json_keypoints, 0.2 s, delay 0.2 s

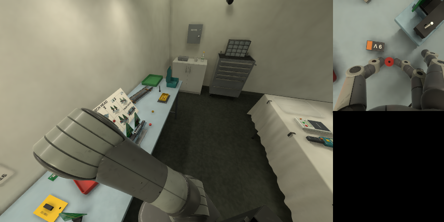R 503 160 25, 42 -7 -90, -5 -100 5, 23, tips 0 -22 175, 30 94 176, 0 24 178, -30 96 177. Camera 13 115 794, 66 -38 -65, -49 -87 0
{"arm": {"points": [452.3, 168.6, 133.6, 504.0, 181.6, 24.0, 501.9, 139.2, 26.2], "thumb": [0.0, -22.2, 174.8], "index": [30.3, 94.4, 175.7], "middle": [0.0, 23.6, 178.1], "ring": [-30.3, 95.9, 176.5]}}

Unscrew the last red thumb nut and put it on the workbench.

{"arm": {"points": [451.9, 167.3, 131.8, 503.9, 189.0, 21.8, 501.0, 130.4, 24.6], "thumb": [0.0, -33.6, 176.0], "index": [30.3, 116.9, 163.2], "middle": [0.0, 28.1, 177.5], "ring": [-30.3, 119.2, 160.8]}}
